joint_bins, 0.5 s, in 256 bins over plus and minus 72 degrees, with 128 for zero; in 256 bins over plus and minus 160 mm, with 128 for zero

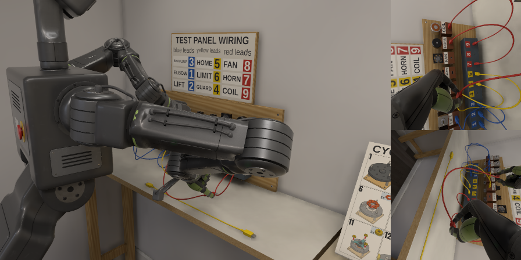R joints 84 52 -124 137 -4 -54 37, 401 -126 65, 66 -19 -73, 29 96 2, 1, tips 15 35 124, 16 59 126, 7 44 67, -10 42 59, -22 41 54. L joints 112 24 -114 128 48 -93 62, 455 119 210, 35 62 -70, -87 50 0, 2, tips 15 -34 124, 16 -57 125, 7 -44 67, -10 -42 59, -22 -41 53. Torso joints 410. Base. Camera -156 -803 509, 57 77 -27, 80 -59 1

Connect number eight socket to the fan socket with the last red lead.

138 104 130 108 141 158 119 0 128 128 128 128 128 128 128 128 128 128 128 128 128 128 128 131 148 121 134 111 157 105 0 128 128 128 128 128 128 128 128 128 128 128 128 128 128 128 129 128 128 128
